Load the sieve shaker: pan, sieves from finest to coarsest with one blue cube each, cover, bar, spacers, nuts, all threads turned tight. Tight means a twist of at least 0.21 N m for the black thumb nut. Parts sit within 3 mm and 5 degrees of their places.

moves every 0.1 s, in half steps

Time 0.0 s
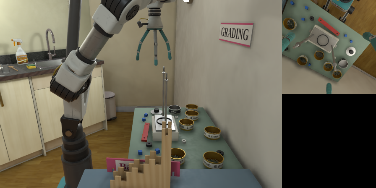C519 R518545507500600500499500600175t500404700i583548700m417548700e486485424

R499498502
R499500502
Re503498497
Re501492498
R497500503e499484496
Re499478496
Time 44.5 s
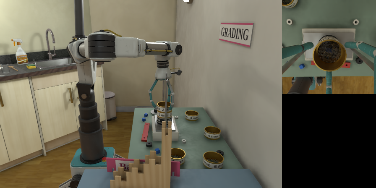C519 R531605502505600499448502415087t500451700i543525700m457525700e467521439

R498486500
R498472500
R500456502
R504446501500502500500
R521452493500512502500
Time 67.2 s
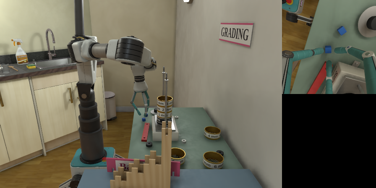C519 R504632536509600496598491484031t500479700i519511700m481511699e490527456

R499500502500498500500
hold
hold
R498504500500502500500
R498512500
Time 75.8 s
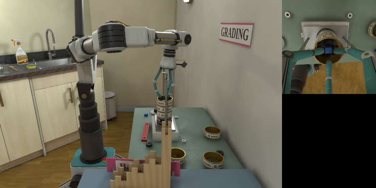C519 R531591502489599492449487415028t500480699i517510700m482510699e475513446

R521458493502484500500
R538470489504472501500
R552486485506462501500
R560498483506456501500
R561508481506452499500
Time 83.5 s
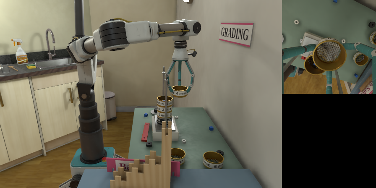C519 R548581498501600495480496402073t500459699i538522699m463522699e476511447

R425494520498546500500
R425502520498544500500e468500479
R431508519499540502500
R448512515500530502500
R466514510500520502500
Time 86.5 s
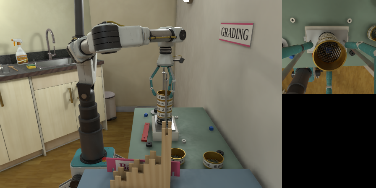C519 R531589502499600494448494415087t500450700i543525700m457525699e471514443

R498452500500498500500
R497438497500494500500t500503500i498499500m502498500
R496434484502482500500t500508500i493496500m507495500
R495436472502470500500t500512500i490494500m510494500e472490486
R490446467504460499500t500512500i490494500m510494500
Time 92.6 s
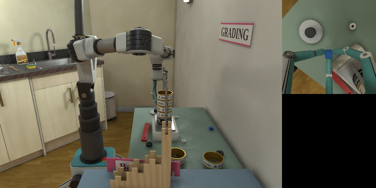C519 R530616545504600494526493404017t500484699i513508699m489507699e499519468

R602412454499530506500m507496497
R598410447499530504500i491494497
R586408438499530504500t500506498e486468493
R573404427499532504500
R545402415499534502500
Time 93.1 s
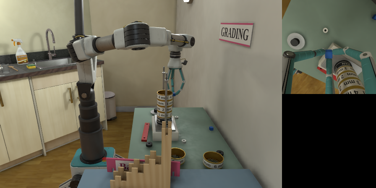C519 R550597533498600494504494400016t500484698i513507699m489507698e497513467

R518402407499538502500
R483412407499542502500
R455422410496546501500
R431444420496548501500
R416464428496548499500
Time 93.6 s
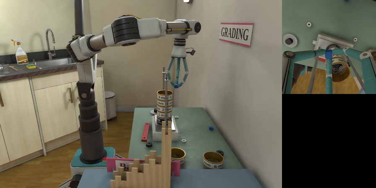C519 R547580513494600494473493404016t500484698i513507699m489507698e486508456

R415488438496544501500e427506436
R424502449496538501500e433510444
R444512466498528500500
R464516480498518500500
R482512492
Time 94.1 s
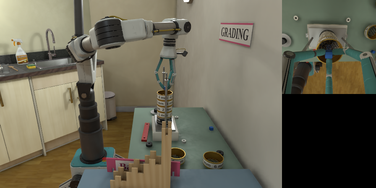C519 R532580503493600494450492414016t500484698i513507699m489507698e473510446

hold
Ri491493497m506496498
hold
hold
R497502503497504505500
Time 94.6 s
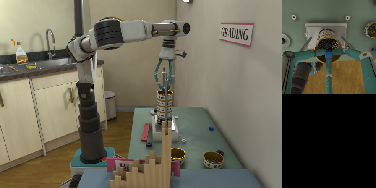C519 R532581502493600494449491415017t500484698i513507699m489506698e473510445

R494508501496506507500
R494520501496506507500
R496528501
R496532501499500502500
R497532503
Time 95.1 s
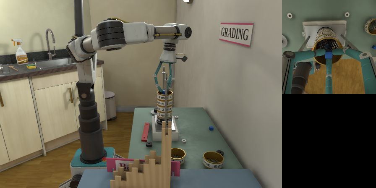C519 R531585502489599492446487417017t500484698i513507699m489506698e475511446

R497524503
R497516503t500505499i493495498m504498499
Rt500502499i498498499m501499499
Rt500499500i501500500m499500500
Rt500499500i501501500m499501500
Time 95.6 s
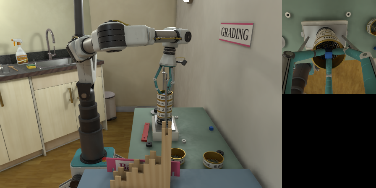C519 R531589502488599492447487416019t500483699i514508699m488507698e475513446

Rt500498500i501501500m499501500
Rt500499500
R499496502t500499500i501500500m499501500
R499492502i502501500m497502500
R499486502i502501500m496502500
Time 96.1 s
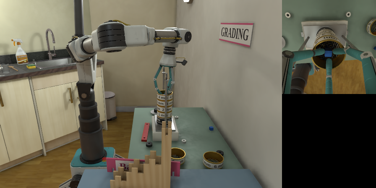C519 R531589502489599492447487416023t500481699i516509699m486508699e475513446

Rt500499501i502501500m497502501
Rm498501501
Rt500499501
Rt500499500
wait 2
R499502502499506496500t500503499i498499499m503498499
R499506504501510494500t500507498i493496498m508495498
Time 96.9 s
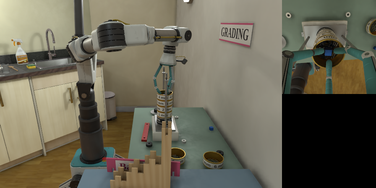C519 R531588502489599492446487417027t500480699i517510699m483510699e475512446

R499510504500512492500t500501500i499499500m502499500
R499508502501510494500t500503499i495497499m505497498
R499506502t500497501i503502502m496503501
Rt500498501i504502502m496502501
Rm495503502
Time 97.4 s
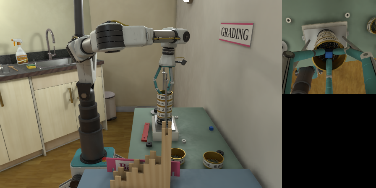C519 R531590502492599492441489420022t500482699i515509699m486508699e474513445

R499498502
Rt500504500i496497500m503498501
hold
Rt500505500i495497500m504497500
Rt500503499i496497498m503498498
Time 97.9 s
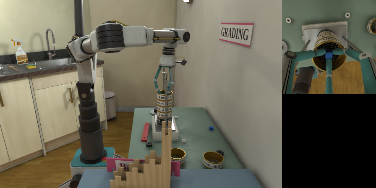C519 R531590502492599493441489420018t500484700i514508700m487507700e474513445

Rt500506497i491494496m508495496
Rt500508497i489493495m510494496
Rm509495497
Rt500505499i494495498m505498499
hold
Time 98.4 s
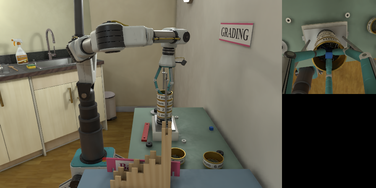C519 R531590502492599493441489420017t500484699i513508699m488507699e474513445

Rm506497498
hold
hold
R499494502
R499488502
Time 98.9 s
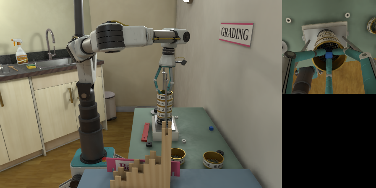C519 R531590502492599493441489420017t500484699i513508700m488507699e474513445

R499482502
R497478503
hold
hold
R499496502
Ri493494497m505497498
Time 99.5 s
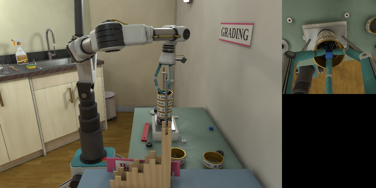C519 R531587502492599493441489420017t500484699i513508700m488507699e474512445

hold
hold
R498500500499492502500
R496506501499486504500e505498505
R496508501499486506500
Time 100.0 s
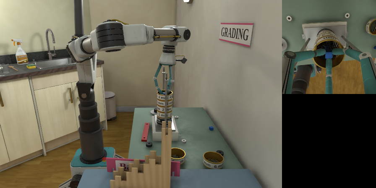C519 R531588502491599492445488417017t500484699i513508699m488507699e474512446

R496510501501490504500t500504499i495495498m504498499
Rt500501500i498498500m501499500
R499502502500498500500t500499500i501500500m499500500
R499498502t500499500i501501500m499501500
Rt500498500i501501500m498501500
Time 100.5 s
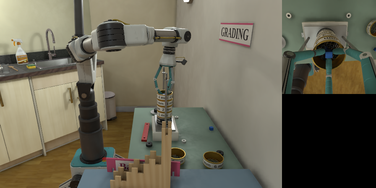C519 R531589502490599492448487416020t500482700i515509700m487507699e475512446

Ri501501500m498501500
hold
Ri501501500m498501500
R497496503t500499500i502501500m497502500
R497490503t500498500
R497486503
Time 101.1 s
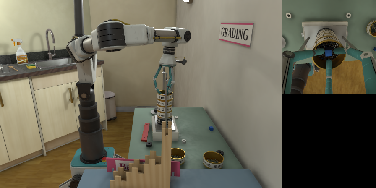C519 R531589502490599492448487416027t500480700i517510700m483510699e475512446

R499486502
hold
hold
hold
R499486502
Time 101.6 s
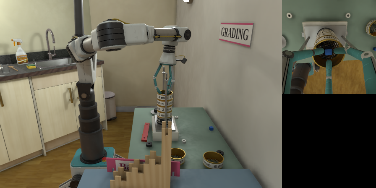C519 R531587502490599492448487416028t500479700i517510700m483510699e475512446

R499472502
R500458500
R505452497
R527460483500504500500
R552476467500506498500
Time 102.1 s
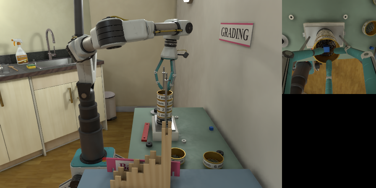C519 R533580500490599492447488416028t500479700i517510700m483510699e474510447

R578498448500510498500
R593522434500512498500e522508513
R588548423501512496500
R570568417501510496500t500499500i502501500m498501500
R539584408502506493500
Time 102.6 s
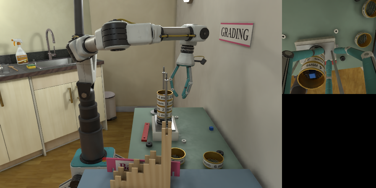C519 R551588485490599494440489421030t500479700i518511700m482510699e478512449

R511590401502502493500t500498500m498501500
R487590396504496493500t500493500i506503500m494504500
R470588394504494493500t500498500i502501500m498501500
R460586395504492493500t500495500i505503500m495503500
R455582394502492493500t500498500i502501499m498501500
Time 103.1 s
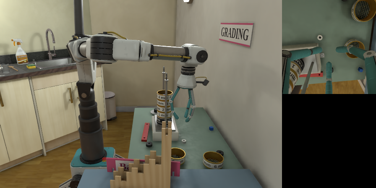C519 R548607463495600497442495419042t500473700i523513700m476514700e468522440

R451580393502492493500t500492500i507504499m494504500
R452578394502492493500t500489500i510506500m490506500
R453572402502492493500t500485500i513508500m487508500
R458564413503492495500t500484500i515509500m485508500
R468548436t500487500i512507500m488507500
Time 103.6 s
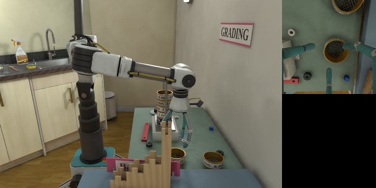C519 R539623442499600499447499415082t500453700i541524700m459523700e454530433

R477532458501496498500
R487514479
hold
R496498501
Re504494501
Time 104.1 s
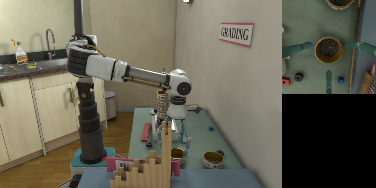C519 R537627438500600500448500415092t500448700i545526700m455526700e450532431

hold
hold
hold
hold
R499504502
R499514502
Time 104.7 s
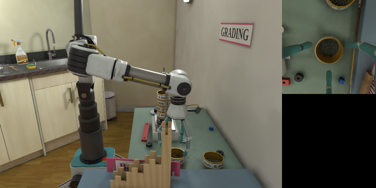C519 R537627438500600500448500415092t500448700i545526700m455526700e450531431

R497530503
R497540503
R497538503
R499530502
R499516502
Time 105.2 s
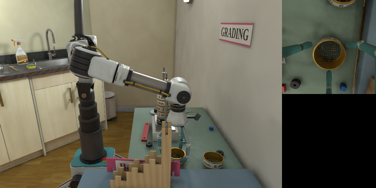C519 R537635438500600500448500415092t500448700i545526700m455526700e452532432

hold
hold
Rt500502500i498499500m502499500
Rt500508500i493496500m507496500
Rt500512500i490494500m510494500
Rt500512500i490494500m510494500
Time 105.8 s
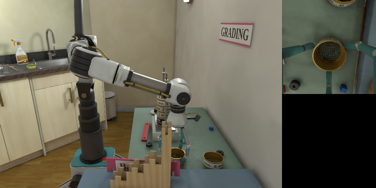C519 R537636438500600500448500415078t500456700i539523700m461523700e452533432

Rt500502499i496498499m504498499
Rt500509498i486492498m514492498
Rt500517496i476486494m524486494
Rt500520496i473484494m527485494
hold
hold
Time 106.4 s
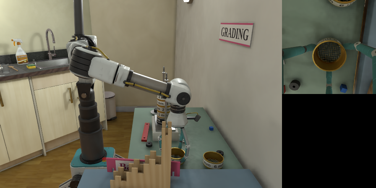C519 R537636438500600500448500415073t500459699i538522699m462522699e452533432

R499486502
R499474504
R505456513
R512442526
R525426545500504500500
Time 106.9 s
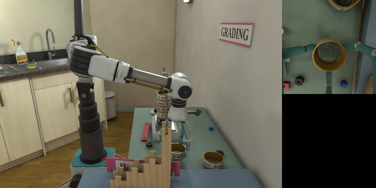C519 R539629440500600500448500415073t500459699i538522699m462522699e452532432

R536414563
R546406577500506502500
R549402583499506502500i473485494e556462526
R548402585499506502500
R548400585499506502500
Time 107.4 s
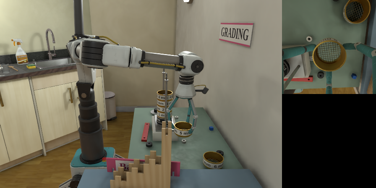C519 R548610456499600499444499417073t500459699i538522699m462522699e461525436

R544400586500506502500
R540400587500506500500
R534400588500506500500
R524400591500506500500
R513400594e537456534
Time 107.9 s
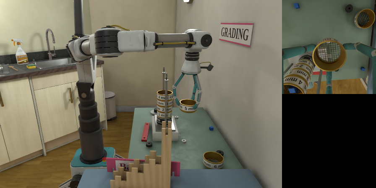C519 R556589474498600500440499420073t500459699i538522699m462522699e472517443

R496404594
R469414592500498500500
R441428588500496500500
R415450583501492498500
R399468576501490498500t500518497m527486494
